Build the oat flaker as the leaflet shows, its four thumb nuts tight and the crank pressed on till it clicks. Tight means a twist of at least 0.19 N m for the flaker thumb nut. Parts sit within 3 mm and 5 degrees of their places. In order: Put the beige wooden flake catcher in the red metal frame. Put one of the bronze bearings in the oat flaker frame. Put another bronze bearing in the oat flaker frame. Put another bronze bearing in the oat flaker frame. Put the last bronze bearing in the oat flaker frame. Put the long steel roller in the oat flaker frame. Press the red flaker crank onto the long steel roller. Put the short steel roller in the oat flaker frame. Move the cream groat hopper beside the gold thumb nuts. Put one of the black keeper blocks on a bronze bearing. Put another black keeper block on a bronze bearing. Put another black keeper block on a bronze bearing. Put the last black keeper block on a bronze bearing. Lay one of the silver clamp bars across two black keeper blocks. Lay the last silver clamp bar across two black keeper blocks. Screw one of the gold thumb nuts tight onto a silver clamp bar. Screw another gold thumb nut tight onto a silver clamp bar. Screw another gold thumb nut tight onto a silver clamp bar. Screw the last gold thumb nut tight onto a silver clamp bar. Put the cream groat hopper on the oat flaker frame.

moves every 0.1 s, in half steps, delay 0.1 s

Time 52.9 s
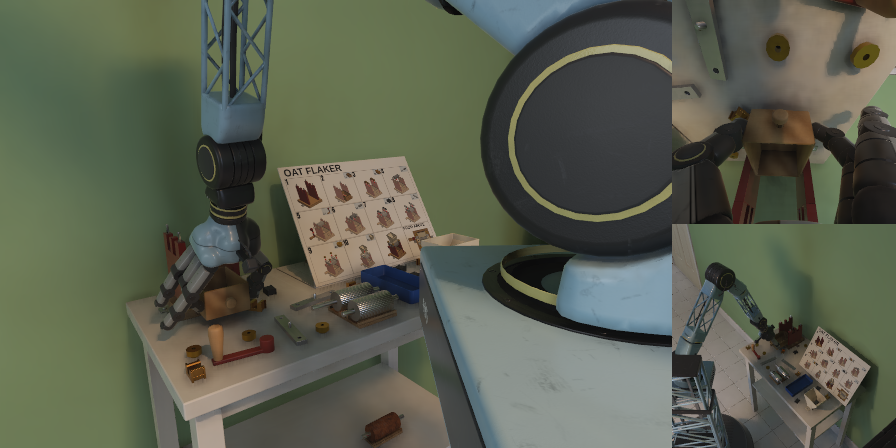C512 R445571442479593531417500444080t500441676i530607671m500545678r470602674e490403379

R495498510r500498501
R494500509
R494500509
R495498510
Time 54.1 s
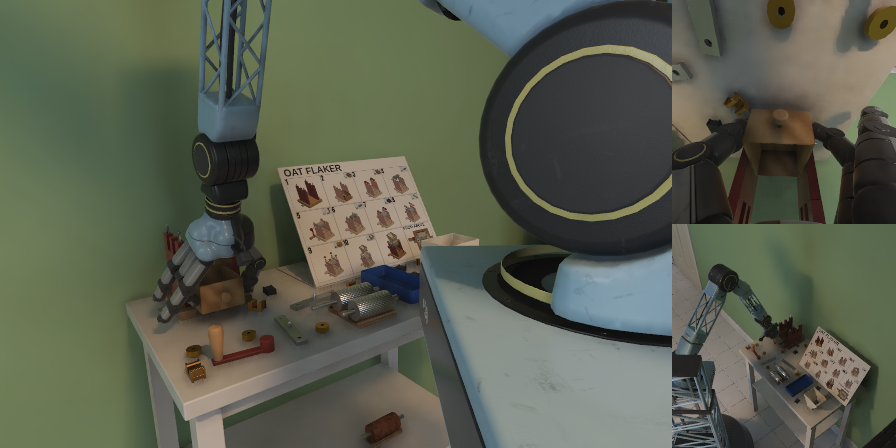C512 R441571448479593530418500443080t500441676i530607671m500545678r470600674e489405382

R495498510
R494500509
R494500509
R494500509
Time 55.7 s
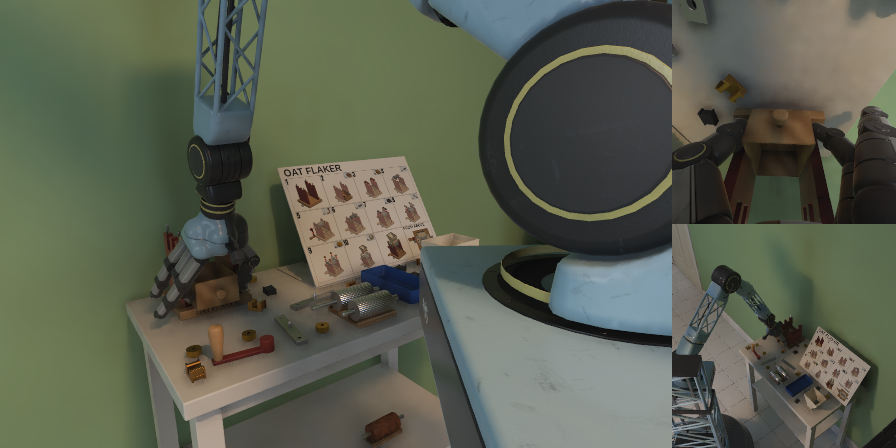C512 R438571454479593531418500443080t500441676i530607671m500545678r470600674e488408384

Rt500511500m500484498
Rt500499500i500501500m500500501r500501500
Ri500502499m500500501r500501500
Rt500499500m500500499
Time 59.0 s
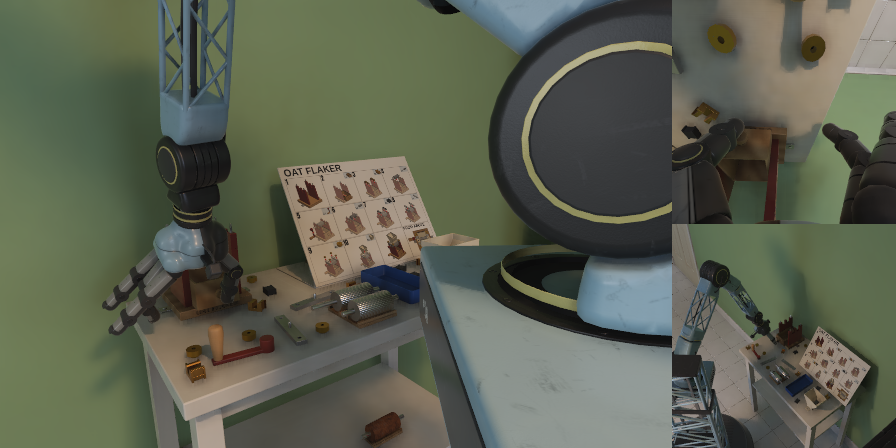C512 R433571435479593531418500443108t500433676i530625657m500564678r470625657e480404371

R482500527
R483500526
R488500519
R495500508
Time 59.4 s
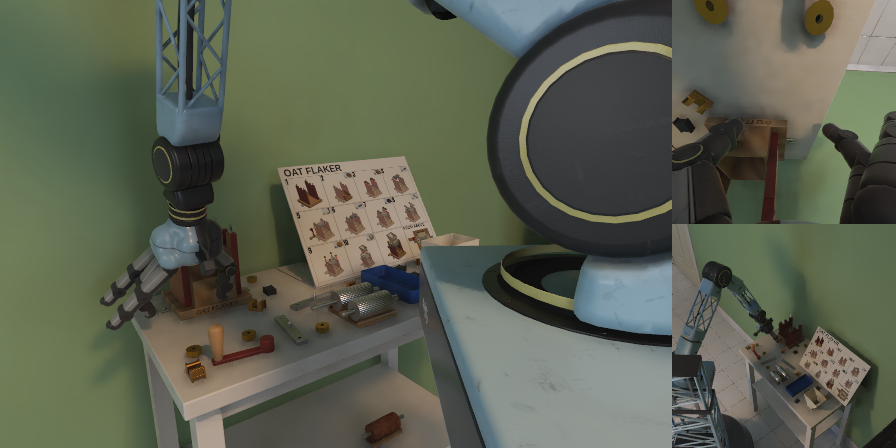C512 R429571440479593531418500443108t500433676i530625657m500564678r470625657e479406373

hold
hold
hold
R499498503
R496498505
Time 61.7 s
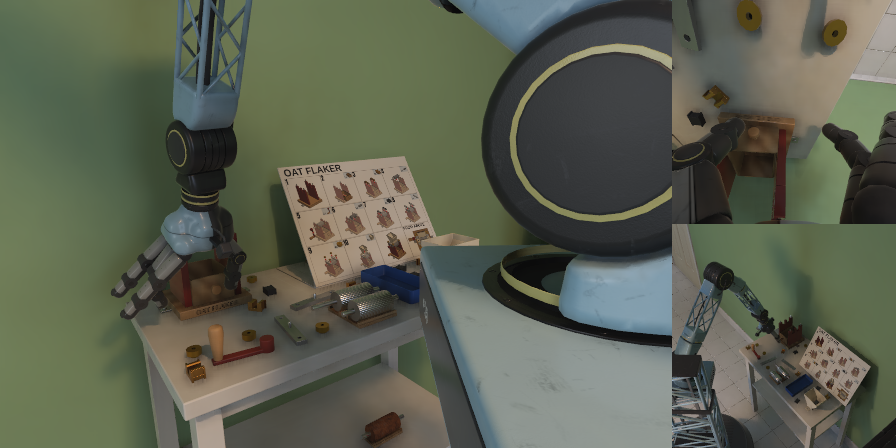C512 R438566442481595523426501433100t500437676i530625657m500560678r470625657e491402379

R539502533486474488500t500510500m500489500e547510555
R545502540483468484500t500509500m500488500
R551504546483464480500m500488500
R553506550484462477500t500506500m500488500
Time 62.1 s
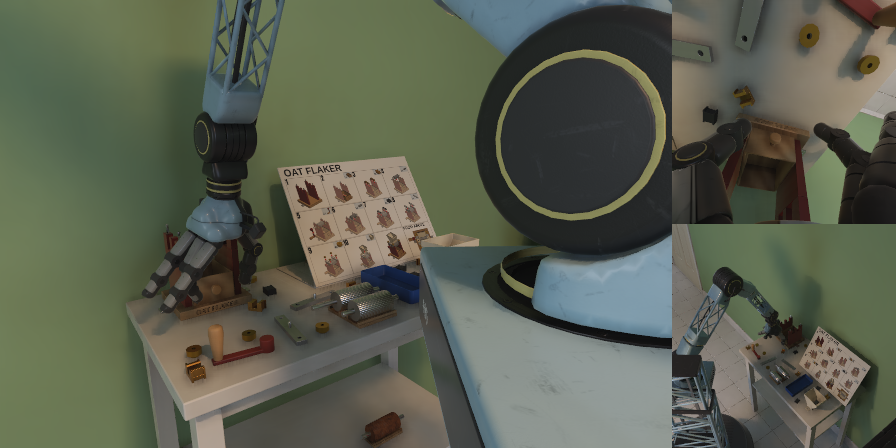C512 R448567451490599508445501417077t500446676i530625657m500546678r470625657e501405391

R550510547485466479500t500506500m500488500
R542514538491476485500t500508500m500488500
R530514526496486489500t500510500m500488500
R515508514499492494500t500512500m500488500
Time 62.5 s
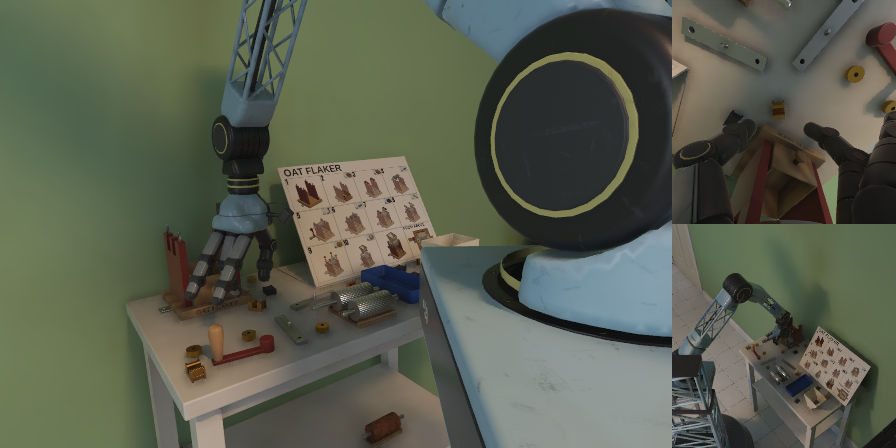C512 R456569457499600501459500409058t500453676i530625657m500534678r470625657e504411400

Rt500512500m500495500
R501502502t500512500m500495500
R500500500t500512500m500497500
Rt500501500i500499501
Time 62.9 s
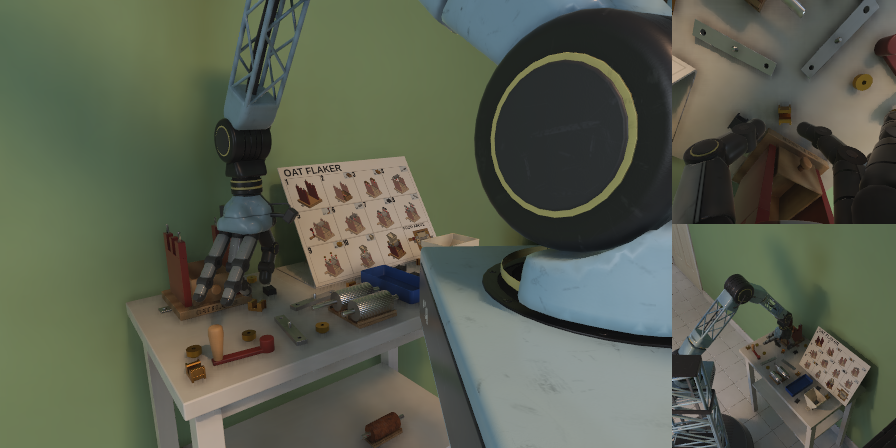C512 R457570458500600500461500408037t500466676i530625657m500527678r470625657e504411401

Rt500506498i500496503m500487496r500497503
R500500500t500502500i500499500m500499500r500499500
Rt500505500i500501499r500500499
Rr500502498
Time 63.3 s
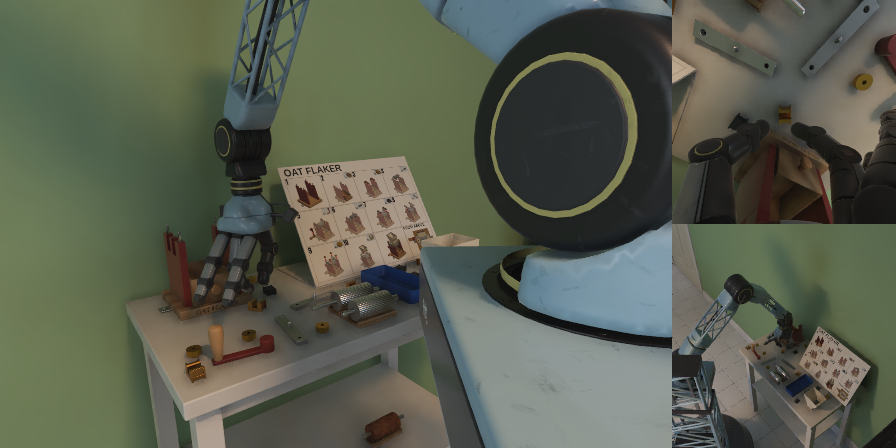C512 R457570458500600500460501408029t500470675i530623658m500522677r470623658e504411401

Rt500503499i500501500m500496499r500501500
R502504499t500501500i500500501m500501500r500501500
R503518498t500501500
R502530496
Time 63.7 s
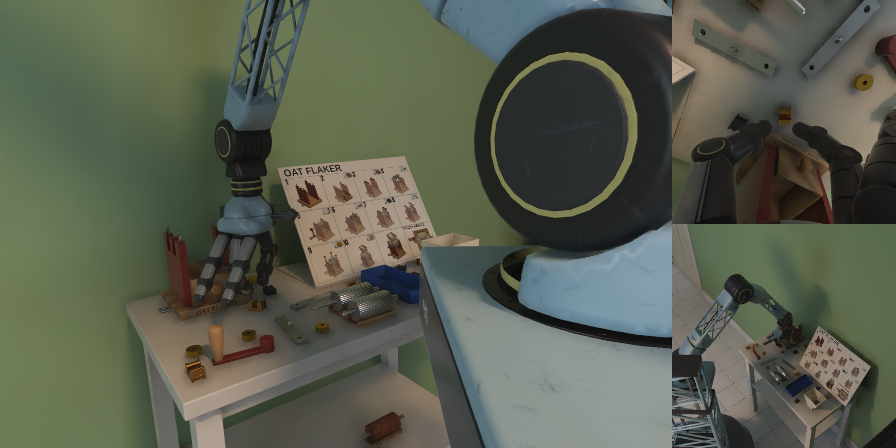C512 R458572458500600500460501408027t500472675i530625657m500523677r470625657e503412401

R501532497m500502501
R500526500i500501499
R500514500
R500504500
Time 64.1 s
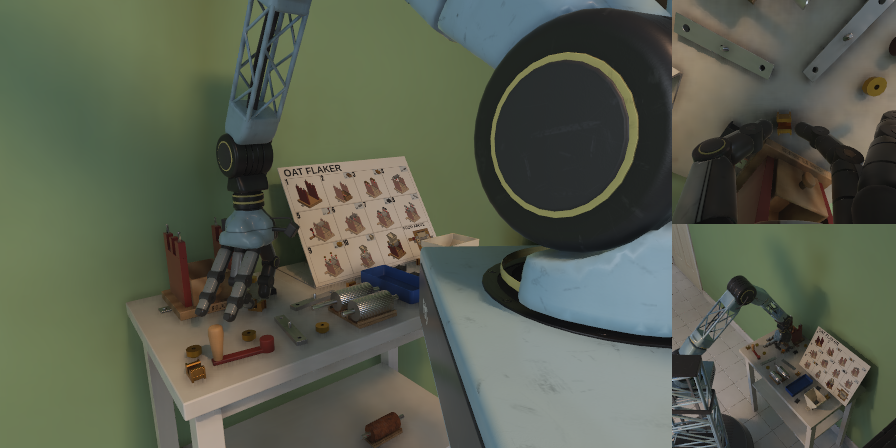C512 R457577458500600500460500408029t500473675i530623658m500525678r470625657e502415404

hold
hold
hold
R500504500
R500506500
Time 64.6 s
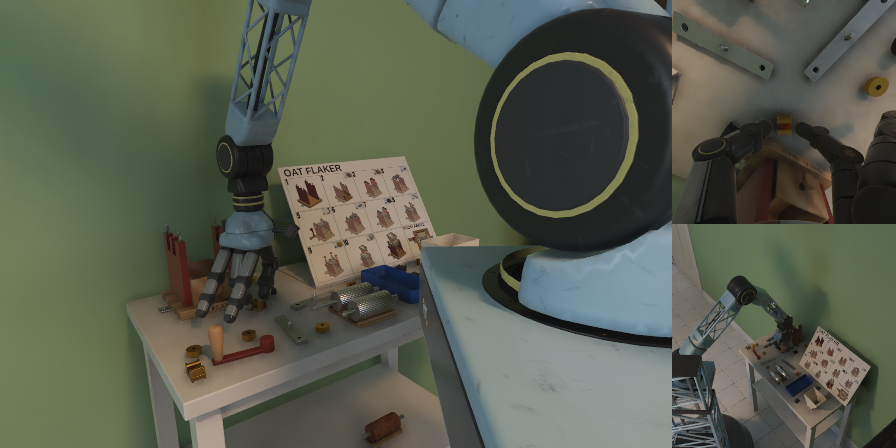C512 R458577458500600501460501408029t500473675i530623658m500525678r470625657e501415404

R500506500
R500504500
R500504500
hold
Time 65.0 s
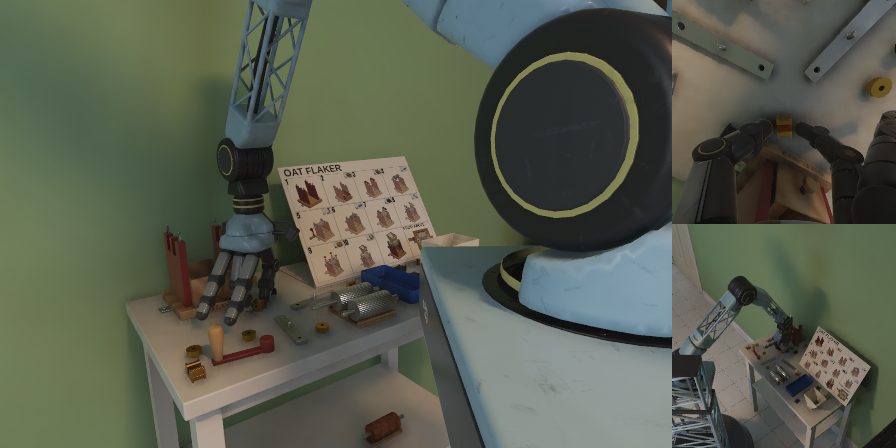C512 R458579458500600500460501408029t500473675i530623658m500525678r470625657e501416404

R500502500
R502504499
hold
R500504500
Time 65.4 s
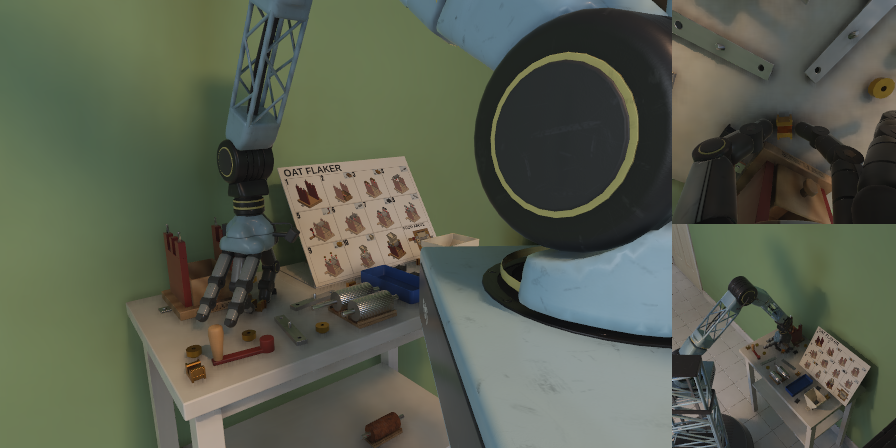C512 R458579458500600500460500408029t500473675i530623658m500525678r470625657e501416405

R500500500
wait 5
R500498500
R500496500498502501500m500498500
R499498498t500504501m500495500
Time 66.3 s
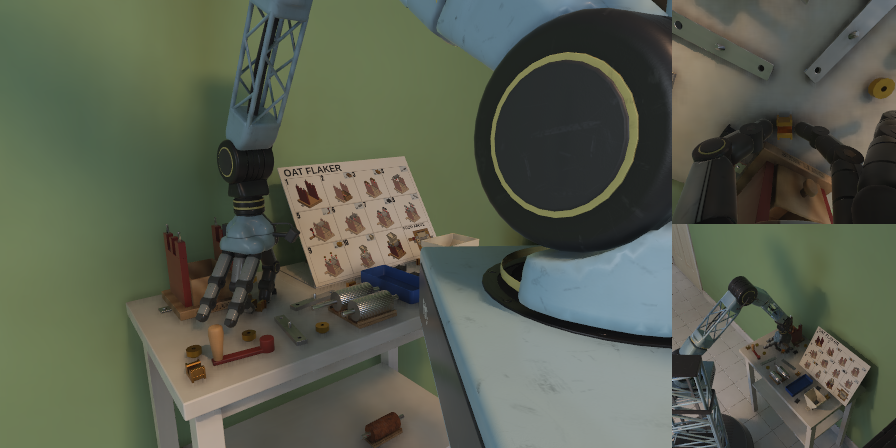C512 R458579458500600500460500408029t500473675i530623658m500525678r470625657e501416405

R500502500500500500500m500495500
Rt500504500m500495500
Rt500505500m500495500
Rt500506500m500495500
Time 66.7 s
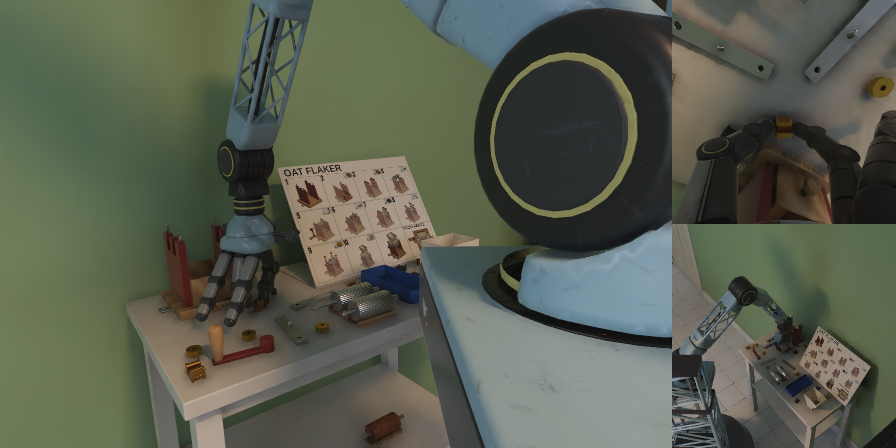C512 R458579458500600500460500408020t500476676i530623658m500520678r470625657e501417405

Rm500494500
Rt500504499i500501499m500494498
Rt500511495i500498502m500481491r500497503
Rt500519491i500494505m500469484r500493506
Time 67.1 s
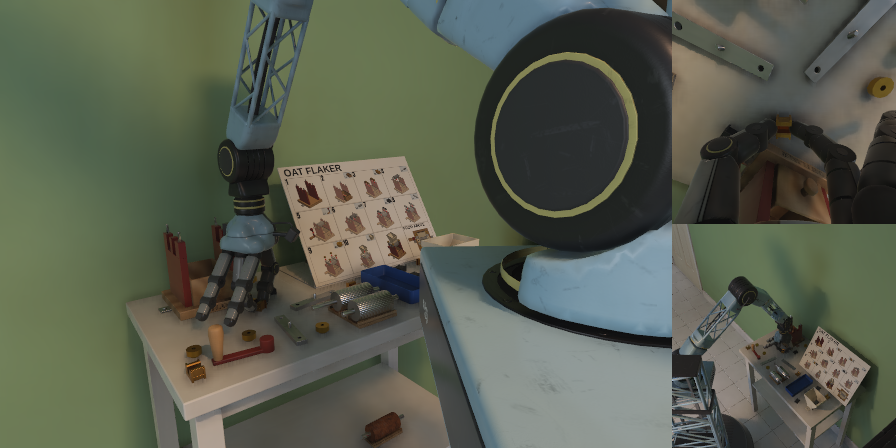C512 R458579458500600500460500408015t500479676i530623659m500517679r470625657e501417405

Rt500522489i500491507m500467482r500491508
R500496500t500522490i500491507m500467483r500492507
R500484500i500494505r500492506
R499466498t500520491i500497502m500466482r500492505
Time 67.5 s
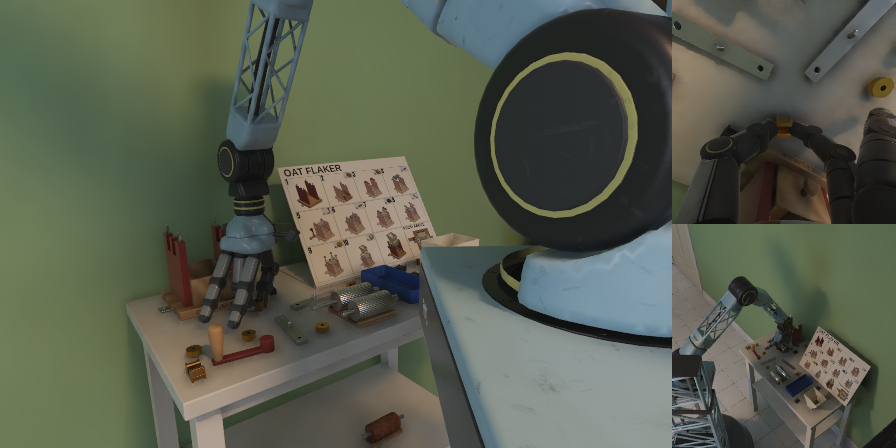C512 R458579458500600500460500408011t500481675i530611669m500516678r470615665e502416404

R496446493499504503500r500494504
R492428486498508504500i500498501r500493504
R482412483496514505500i500497502r500492505
R468404482494522509500
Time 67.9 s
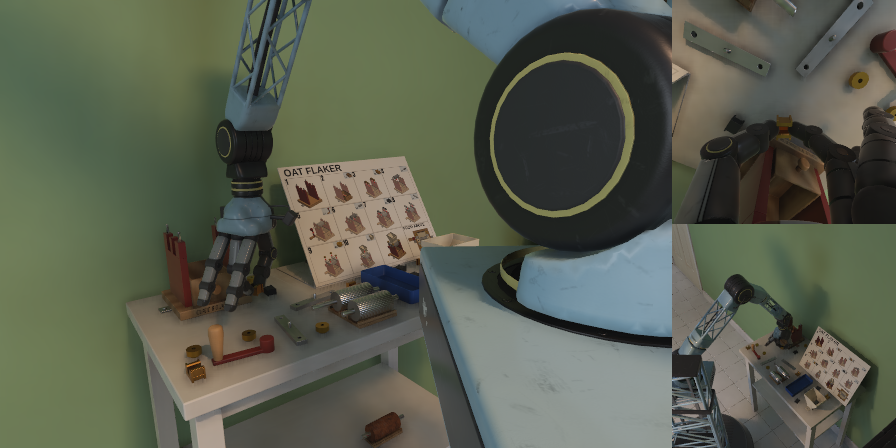C512 R455563455497600499454498411011t500481675i530607670m500516678r470605671e507407397

R452402487492528514500i500496502r500494503
R441408498493532516500i500499501r500497501
R428416513493532516500
R418428524493532516500i500499501r500497501
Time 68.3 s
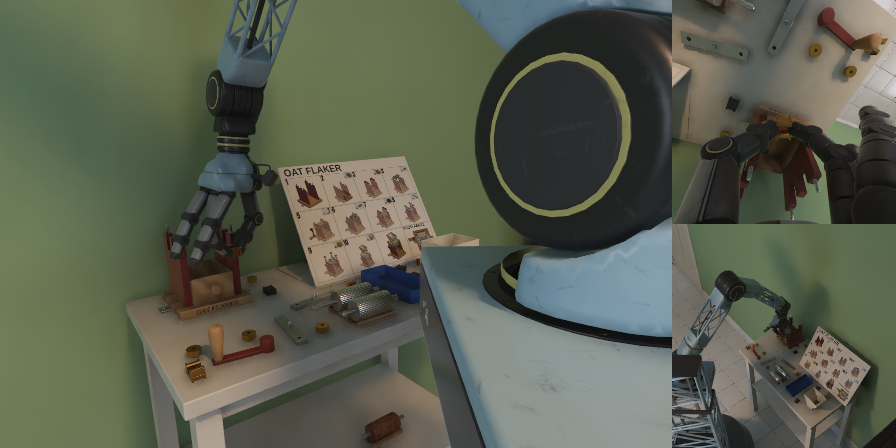C512 R442543455486599497436488424011t500481675i530606672m500516678r470600674e511400390

R415444537494532518500i500502499r500496502
R413460546496530516500
R415482549498526515500
R422504549500522512500
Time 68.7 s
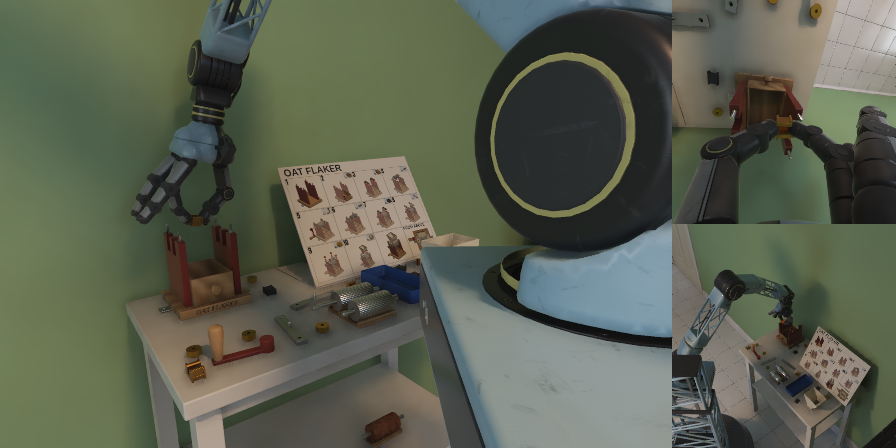C512 R423534464474597498423478441011t500481675i530606672m500516678r470596676e506404393

R449522535501514509500
R476532519
R495522508502502503500
R498510504
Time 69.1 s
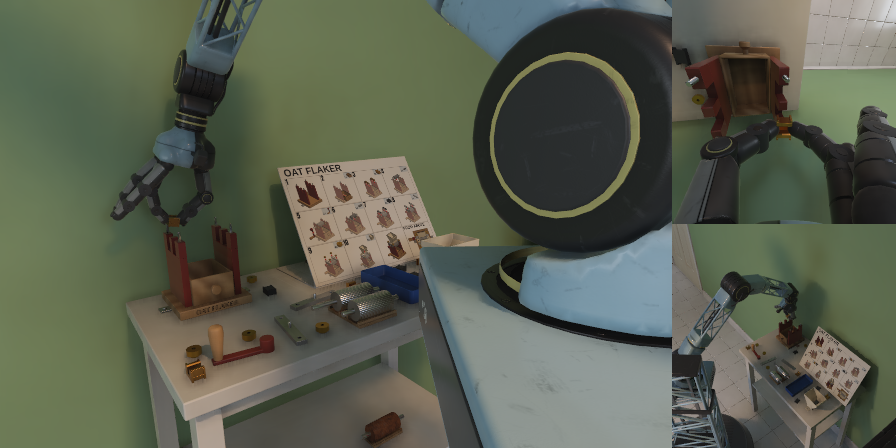C512 R416538469471596500420475446011t500481675i530606672m500516678r470596676e502410398

hold
R500502500
hold
hold
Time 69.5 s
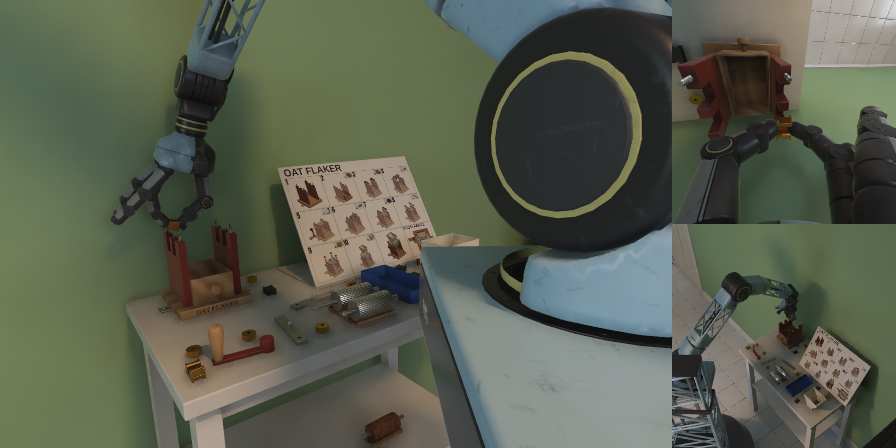C512 R416539470470595500420475446011t500481675i530606672m500516678r470596676e502410398

hold
R502502499499500503500
R502506499501500509500
R503510501501498513500
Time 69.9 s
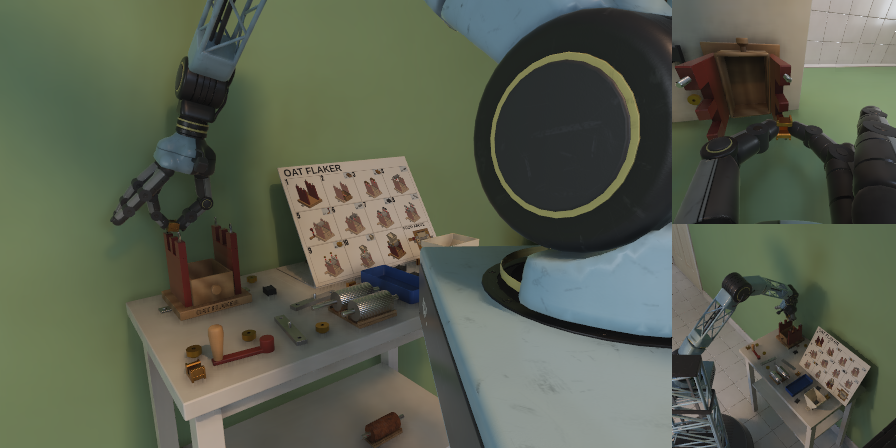C512 R416540470467595501420473446011t500481675i530606672m500516678r470596676e504410399

R502510499
R501512502500498504500
R498508497
R501504497
